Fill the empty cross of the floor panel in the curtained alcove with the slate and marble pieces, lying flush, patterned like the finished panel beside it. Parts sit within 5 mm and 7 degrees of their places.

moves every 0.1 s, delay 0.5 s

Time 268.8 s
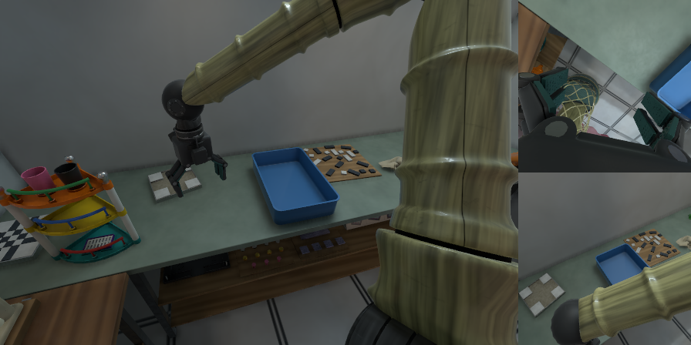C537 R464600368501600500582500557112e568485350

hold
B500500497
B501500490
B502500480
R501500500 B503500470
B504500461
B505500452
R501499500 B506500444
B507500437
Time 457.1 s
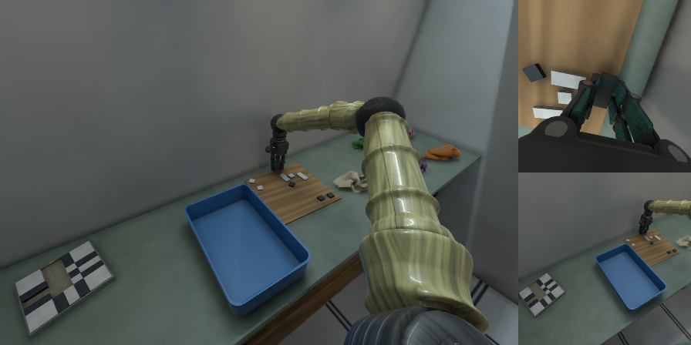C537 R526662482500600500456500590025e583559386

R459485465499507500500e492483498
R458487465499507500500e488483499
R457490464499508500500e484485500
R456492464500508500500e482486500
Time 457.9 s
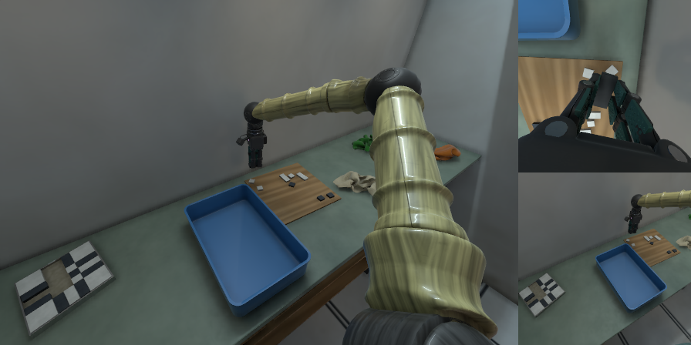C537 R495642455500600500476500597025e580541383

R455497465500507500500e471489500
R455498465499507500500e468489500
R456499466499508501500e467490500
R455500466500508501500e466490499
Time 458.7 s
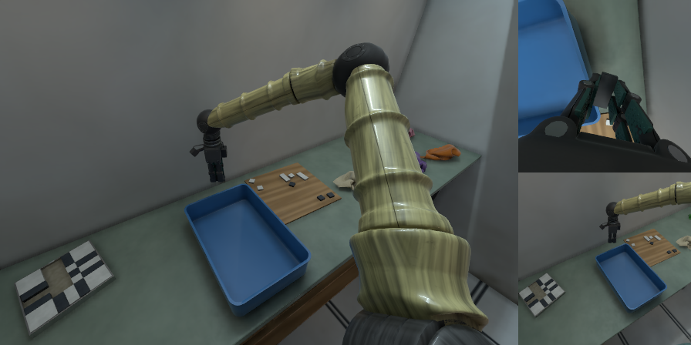C537 R459640427501600500497500600025e560531383

R455499467500507500500e460495494
R455500468499507500500
R454500468499507501500
R454500468500507501500e458498489
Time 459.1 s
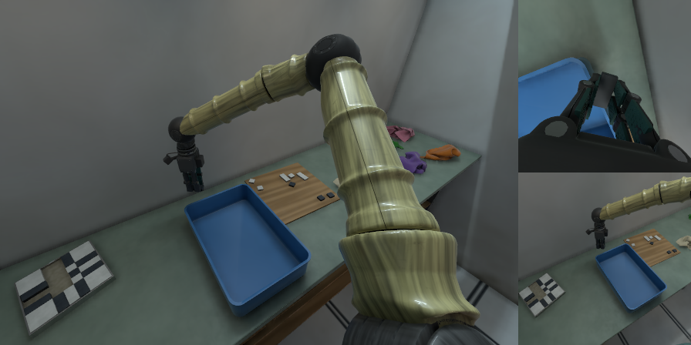C537 R437640411500600500510500600025e539525381

R454499468500507500500e458499488
R454499469500507500500e457500486
R453499469500508501500e458501485
R454501469500508501500e458503484
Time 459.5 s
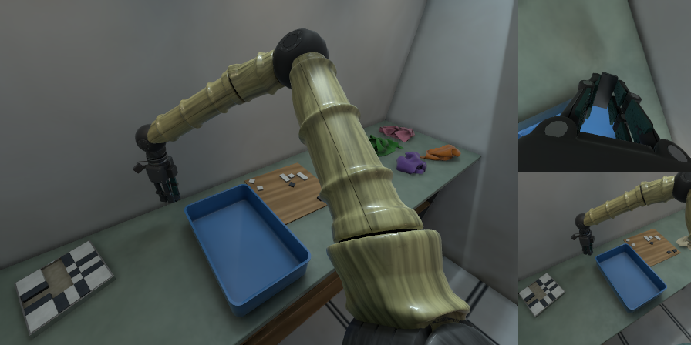C537 R417640397500600500520500598025e521523377

R454501469500507500500e457504482
R453502470500507500500e457507481
R453504470500507501500e458509480
R454505471500507501500e460511480
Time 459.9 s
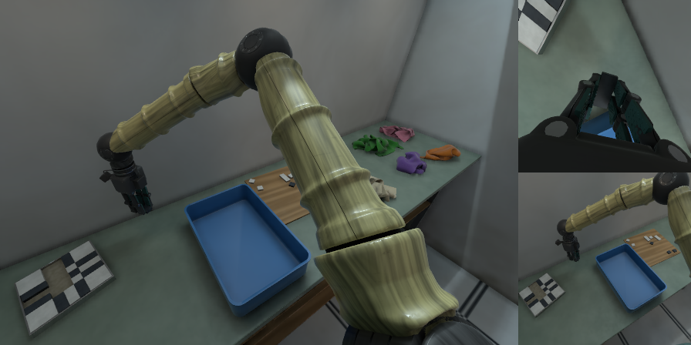C537 R397640383500600500531500595025e502523372

R454506471500507501500e459514479
R453508471501507501500e458515476
R454512471501507500500e458520475
R455515472500507500500
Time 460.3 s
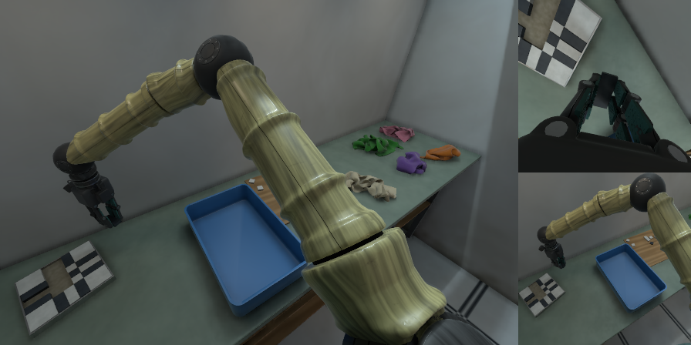C537 R377641370501600500542500591025e483526363

R456519474500508501500
R460523477500507501500
R466528481500506501500
R476529487501505501500e479530486
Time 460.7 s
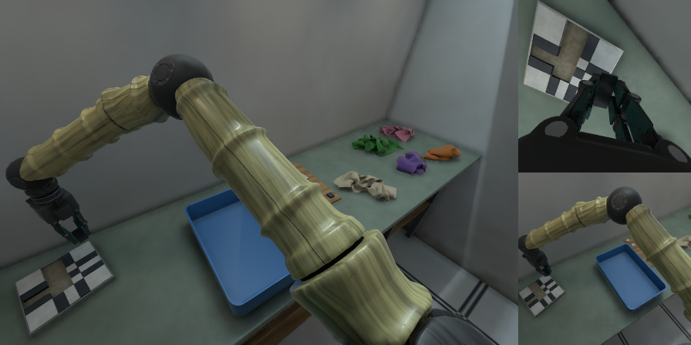C537 R357645357501600500551499586025e464534353

R486528492501505501500
R494521497
R498515499500502500500
R500509500
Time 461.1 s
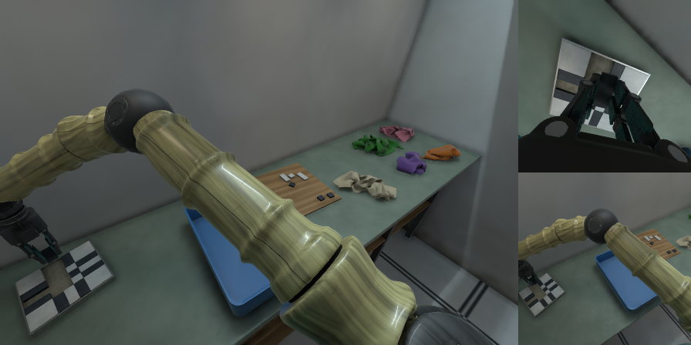C537 R339655347501600499560500580025e448547342

R500506500
hold
hold
hold
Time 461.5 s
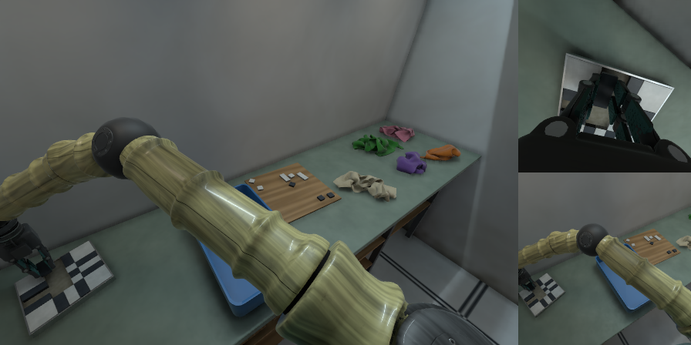C537 R335664345500600500564500577025e444555339

hold
hold
R501500501
hold
hold
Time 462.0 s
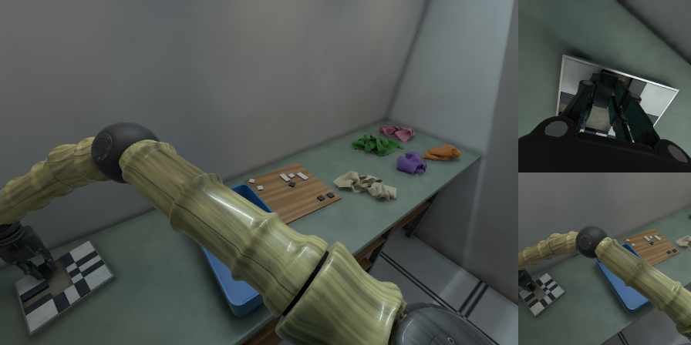C537 R335666345501600500564500577025e443556339

hold
R500501500
R500503500
R500504500
R500504500
R499502499
R498500498
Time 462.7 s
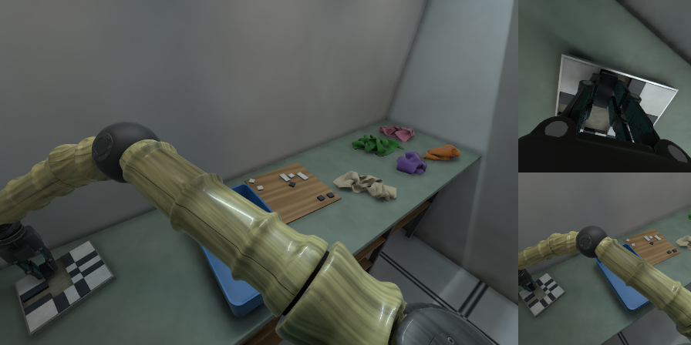C537 R335666345501600500564500577025e443556339

R499500499
R500501500
R500501500
hold
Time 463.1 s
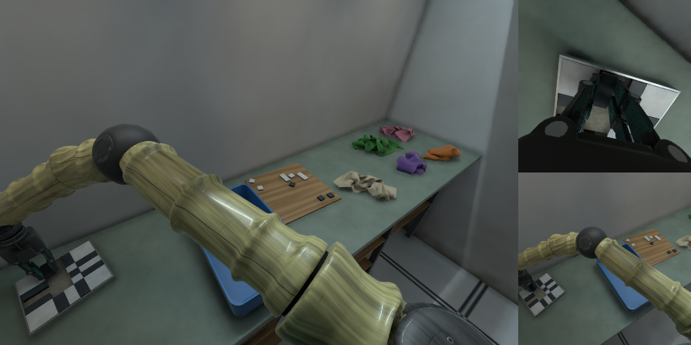C537 R335668345501600500564500577025e443557339

hold
R500500500500500501510
R500499500
hold
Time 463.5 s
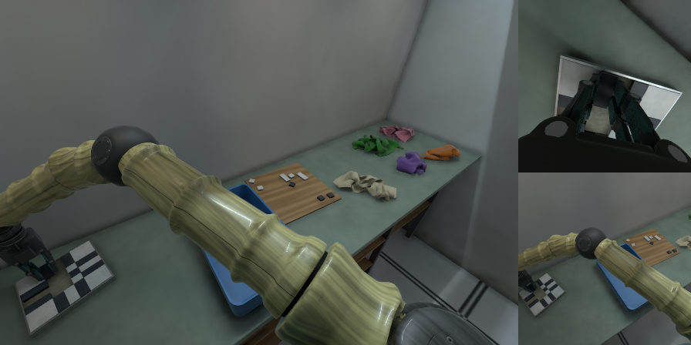C537 R335668345501600500564500577025e443558338

R500498499
R500496499
R501491500
R502485501
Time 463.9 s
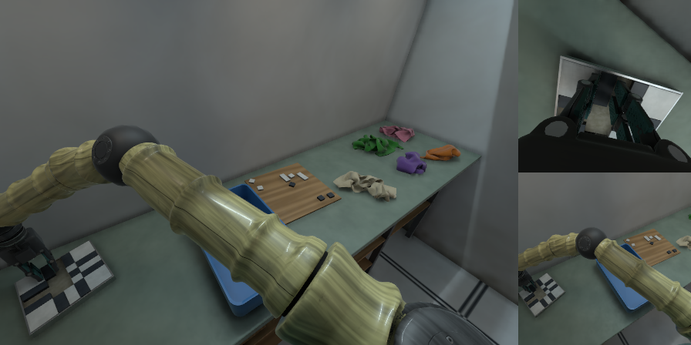C537 R335668345500600500564500577035e443558339

R507477504500501500500
R513471507e514476510
R524468514500501500500e523469517
R534469519500501499500e530466521
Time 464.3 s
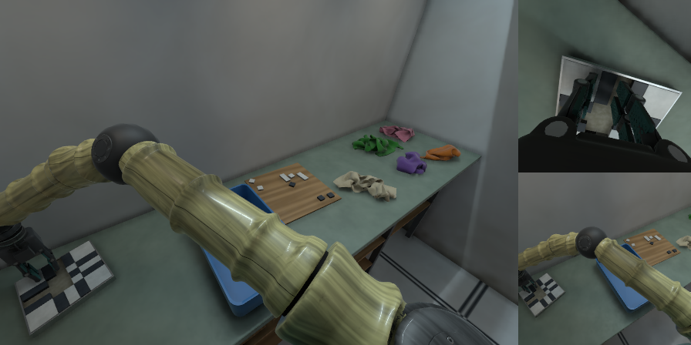C537 R335666345500600500564500577035e443556339

R541472523
R544479524499501500500
R545484525499502500500
R546488526e539477522
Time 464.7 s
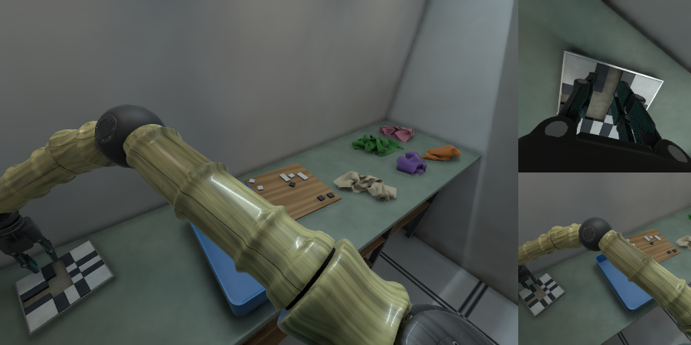C537 R339656347500600500565500576035e447549341

R547490526500501499500e539481522
R548492527500501499500e540483521
R547494526500502499500e539484518
R547496526e539486516
